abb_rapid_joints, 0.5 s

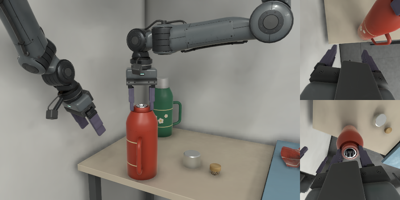R joints -3 9 -73 96 4 -88 59, 145 74 238, 0 0 -100, 17 -99 0, 53. L joints -57 9 4 105 -24 -20 -16, 96 227 179, 38 -29 -88, -60 -80 0, 80. Torso joints 742. Base. Camera -706 -38 475, 96 10 -24, 10 -100 0
T_ROB_R: MoveAbsJ [-2.8,8.5,-72.6,96.3,4.3,-87.6,58.9], vmax, fine, tool0;
T_ROB_R: g_MoveTo 52.7;
T_ROB_L: MoveAbsJ [-57.1,9.1,4.3,104.7,-23.7,-19.8,-16.3], vmax, fine, tool0;
T_ROB_L: g_MoveTo 80.3;
Set_torso [741.9];
Set_base [0.0,0.0,0.0];

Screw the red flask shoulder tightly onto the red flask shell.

T_ROB_R: MoveAbsJ [-2.5,7.9,-67.5,95.6,-20.7,-87.4,25.8], vmax, fine, tool0;
T_ROB_R: g_MoveTo 43.2;
Set_base [0.0,-0.1,0.0];
